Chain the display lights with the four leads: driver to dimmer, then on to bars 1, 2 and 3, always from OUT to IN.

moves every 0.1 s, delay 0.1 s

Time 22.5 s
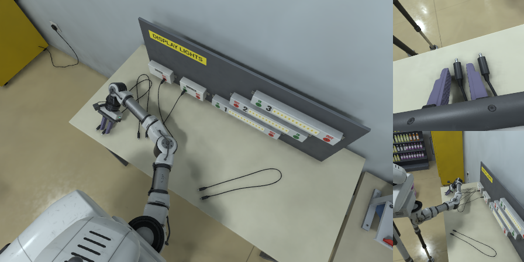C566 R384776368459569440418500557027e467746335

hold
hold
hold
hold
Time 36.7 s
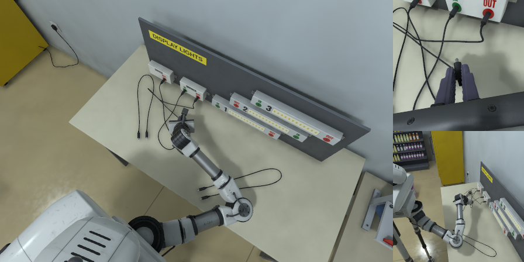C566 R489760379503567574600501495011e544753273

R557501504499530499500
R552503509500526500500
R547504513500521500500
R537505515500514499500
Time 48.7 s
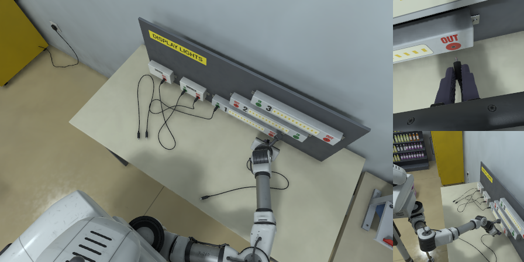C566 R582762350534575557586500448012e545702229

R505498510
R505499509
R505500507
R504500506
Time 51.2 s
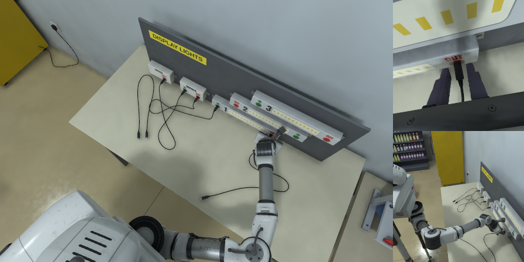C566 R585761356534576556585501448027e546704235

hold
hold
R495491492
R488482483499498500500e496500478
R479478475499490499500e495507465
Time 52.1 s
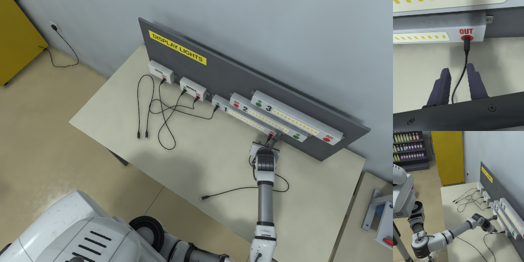C566 R572753341515576563597499478027e543710216

R467503476500466501500
R467505477501465501500
R467506476500464501500
R467507476500464501500
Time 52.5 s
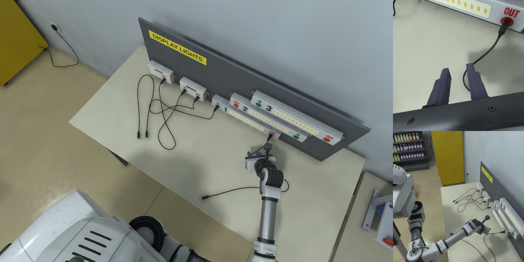C566 R559754331484576563597499524027e542724208

R467507475500464501500
R467508474500464501500
R468508474500464501500
R469509473500464501500
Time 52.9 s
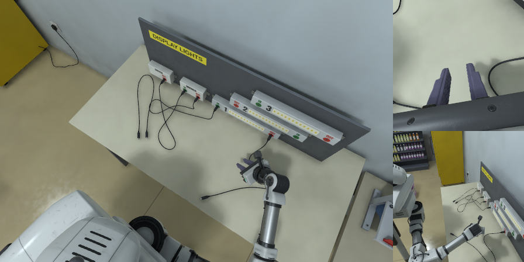C566 R546757320456576548574500567027e543734208

R469509473500464501500e504507509
R469509472500463501500e504504509
R470509472499463501500e505503511
R471511471499464501500e505504512
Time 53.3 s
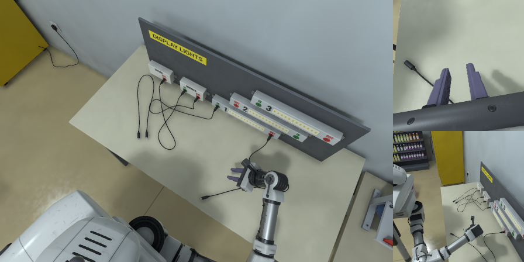C566 R534760308438575522533500595027e544736211

R471512471499464501500e504496508
R473511472500465500500e504479506
R476511473500467500500e502465504
R481509478499474501500e501465504
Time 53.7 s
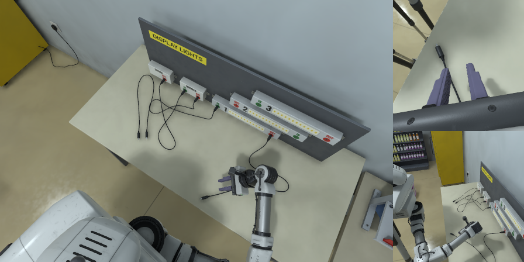C566 R524765297435576490485500599027e545730214

R486507484499481501500e501475506
R493504492500489500500e501488505
Re500496500
hold
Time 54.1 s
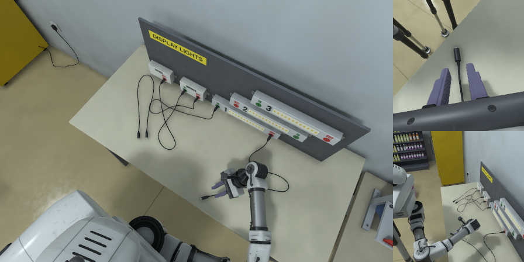C566 R520767292438575478467500594027e545723215

hold
R492507497500502500500
R483513494500503500500
R479517493500503501500
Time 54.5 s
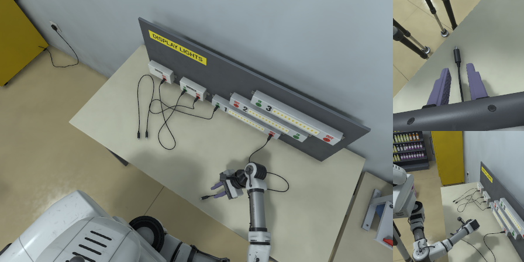C566 R517770291437575479469500595027e545725213

R481517494
R484517495500502500500
R488514496e497503493
R494508498
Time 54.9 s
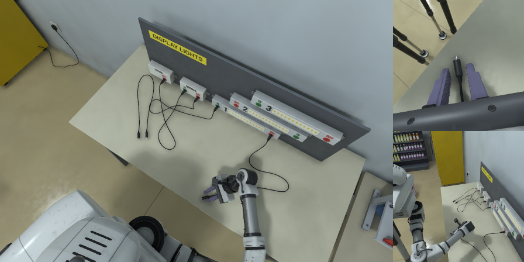C566 R511776289437575481472500596027e543728210

hold
R500500500
R500500500500500500473
hold
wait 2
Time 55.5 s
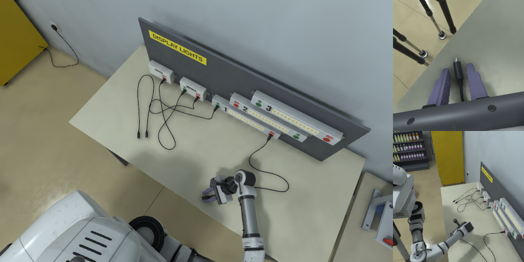C566 R510777289437575481472500596020e543728209

hold
hold
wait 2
R502486501500501501500
R505472503500505501500
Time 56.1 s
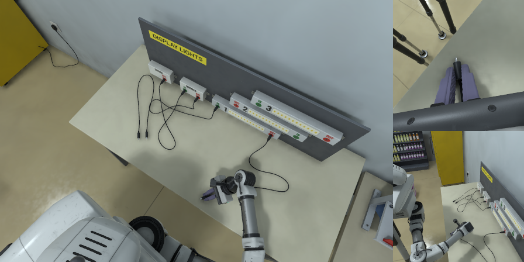C566 R510777289436575481472500596012e543727209

R516464509500514500500
R526466515500524500500
R534471519500531500500e490483484
R537477521500534500500e490485485
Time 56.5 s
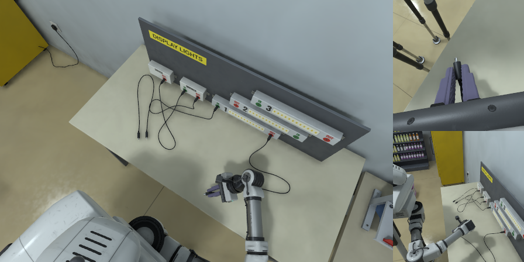C566 R517763293434575496495500600012e541721205

R539481522500535500500e490486486
R540484523501536500500e490489487
R542485522500536500500e490487488
R543485522500536500500e491485491
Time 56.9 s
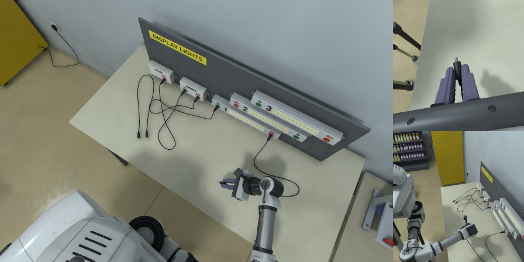C566 R533755303440575529543500590012e537715200

R544486522500537500500e491482493
R544486521500537499500
R545486520500537499500
R545485520500537499500
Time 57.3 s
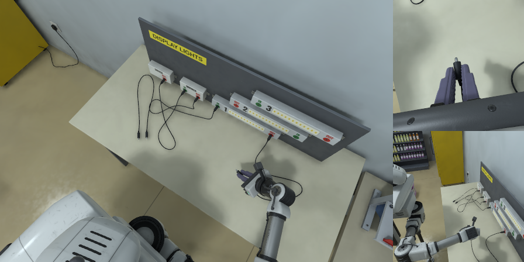C566 R548750311458575551578501563012e534709199

R546486520500536500500e494475505
R546486519500536500500e498484507
R546488519500535499500e503492510
R545489519500534499500e506493514
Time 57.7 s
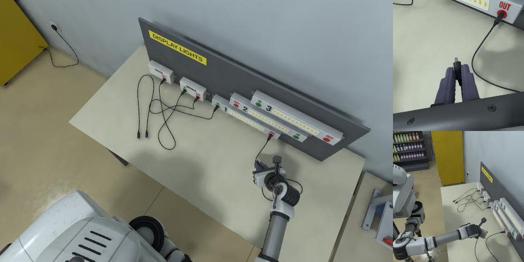C566 R569743320492575566599501511012e533700201

R545489520500532499500e510494520
R545491521500531500500e513496526
R545494523500527500500e518503532
R543498523499523499500e518505534
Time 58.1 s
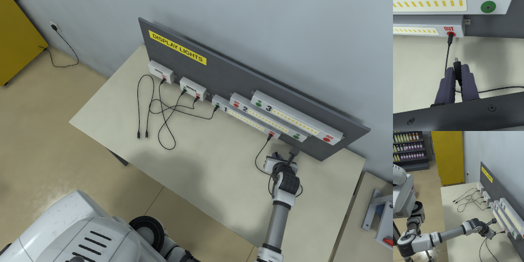C566 R587739329521575563594501467012e538699211

R536501522499516499500
R527504519499510499500
R515503511
R505502504
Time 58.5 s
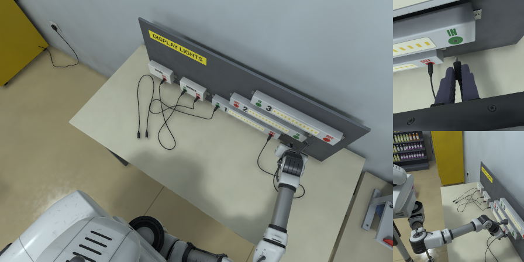C566 R600739337533575557586501449012e542700222

hold
R500501500500500500500
hold
R501500503
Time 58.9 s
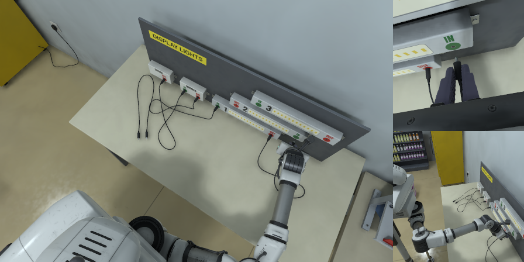C566 R601740337534575557586500449012e542700222

R502498507500501500500
R504498509
R505498509
R504499508
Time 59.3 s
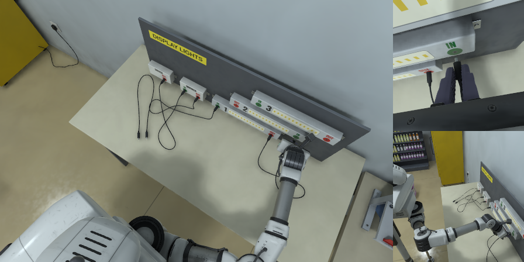C566 R602739341534575557585501448012e543700226

R504500506
R504500506
R505500507500501499500
R506500509500501499500
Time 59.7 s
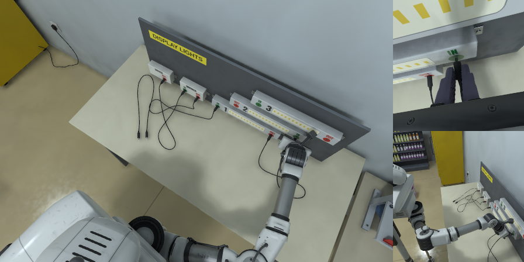C566 R604739343534575556585500448012e544700229

R507501510
R507501510
R506501509
hold
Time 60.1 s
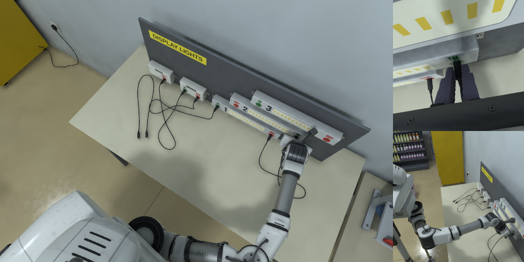C566 R604739344534576555585500447012e544700231

hold
R502501503501500499515
R501500501501500500500
R500500500500500500500
hold
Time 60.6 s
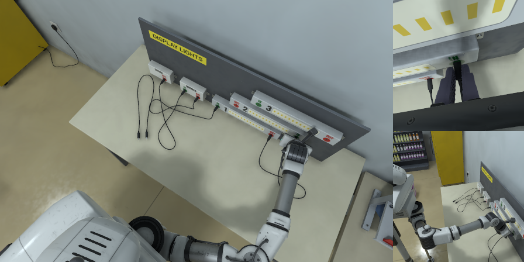C566 R604739344534576555585500447015e544700231

R500501500
hold
hold
hold
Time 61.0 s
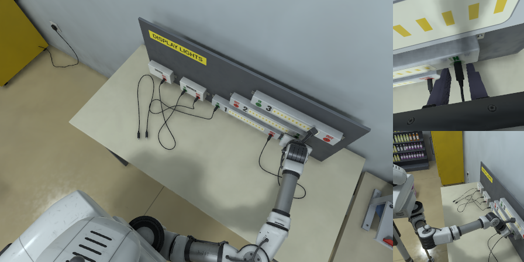C566 R604739344534576555585500447027e544700231

hold
hold
R494491492e497498490
R486482484500498500500e496503480
R472478484501491500500e496507474
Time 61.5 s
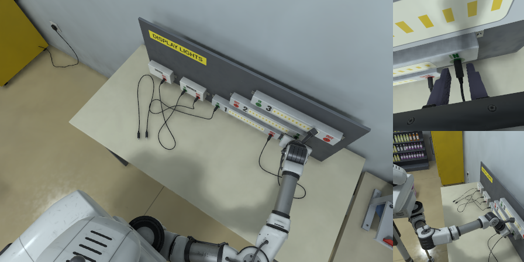C566 R602735341534576555585500448027e543700227

R458484491501482500500
R448494502500473500500
R444503510500468500500
R442509516500465500500
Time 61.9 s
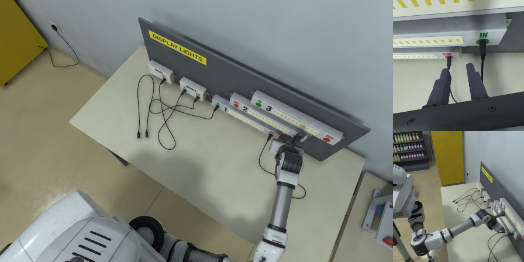C566 R583732340515576563598499478027e543706219

R441512518501464501500
R441513519501463501500
R441513518501463501500
R441513517500464500500
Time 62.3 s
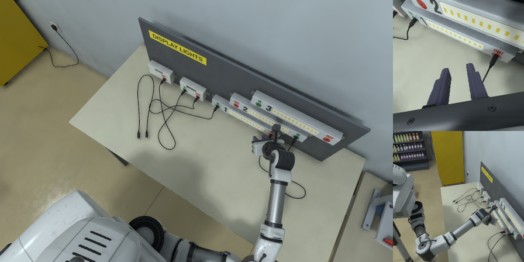C566 R559737346482575563596500528027e547718225

R441513516500464500500
R442513515500464501500
R443513515501464501500
R444513514501464501500
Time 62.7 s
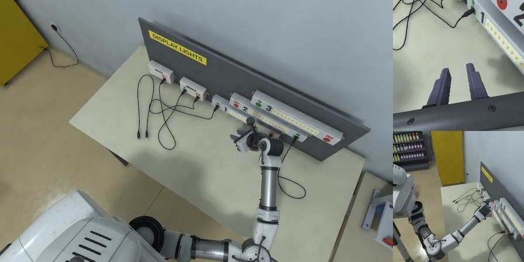C566 R536742351453575547571500571027e551726238

R444512513500464501500
R445512513500464500500
R445513512500464500500
R446513512500464500500
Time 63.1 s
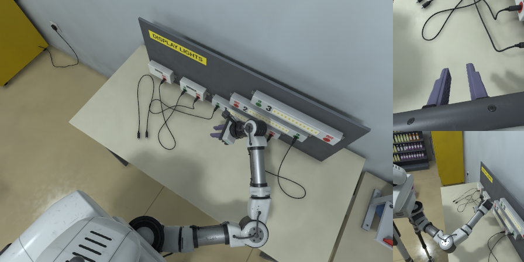C566 R513747356436575518527499596027e550730258

R447513512500465501500
R448513512500465501500
R449513511500465501500e481495559
R449512511500464500500
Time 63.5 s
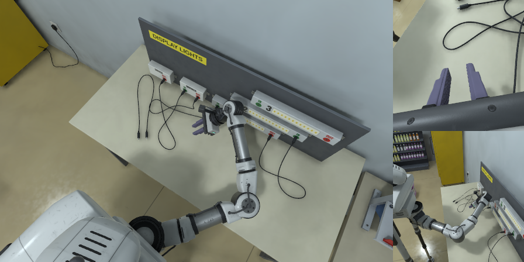C566 R492752360434574485477499597027e544732282

R450512512500464500500
R450513512499464500500
R452514513499465500500
R452513513500465500500
